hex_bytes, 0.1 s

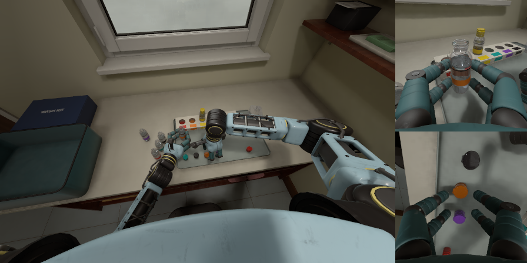R 62 565 266, 0 100 -1, -35 1 94, 38, tips 19 -27 131, 19 27 131, -19 26 131, -19 -26 131. L -73 531 337, 28 21 94, 96 -1 -28, 25, tips 18 20 130, 19 -21 131, -19 -22 130, -19 21 130. Base. Head -8 56. Camera 603, 0 83 56, 100 0 0

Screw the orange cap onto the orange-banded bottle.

80180480E800800800A9E800800800800800800800800800800800800800800800800800800E7F800800800800800800800800800800800800800800800800800
